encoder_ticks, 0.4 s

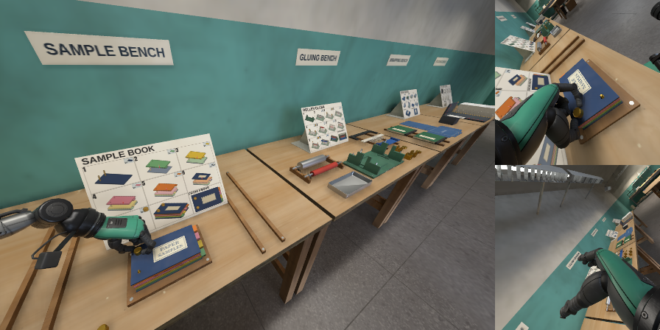R joints 45 78 66 143 81 -104 123, 202 -319 1459, 90 44 8, 41 -89 20, 96, tips 15 -12 123, 21 106 124, 4 106 125, -13 107 122, -28 104 102. L joints 97 76 -110 104 119 -46 -60, 445 270 867, 1 -1 -100, -34 94 -1, 6, tips 6 -32 107, 30 -61 108, 6 -45 70, -10 -42 62, -21 -40 56. Torso joints 260. Base. Camera 140 -9 1336, 84 -9 -53, -10 -100 1
2564,2937,2794,3680,2974,867,3446,96,15,-12,123,21,106,124,4,106,125,-13,107,122,-28,104,102,3146,2917,797,3236,3400,1526,1369,6,6,-32,107,30,-61,108,6,-45,70,-10,-42,62,-21,-40,56,260,0,0,2048

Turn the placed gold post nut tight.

2564,2937,2794,3680,2973,867,3446,96,15,-12,123,21,106,124,4,106,125,-13,107,122,-28,104,102,3146,2917,797,3236,3401,1526,1369,10,19,-30,106,18,-64,108,6,-45,69,-10,-42,62,-21,-40,56,260,0,0,2048
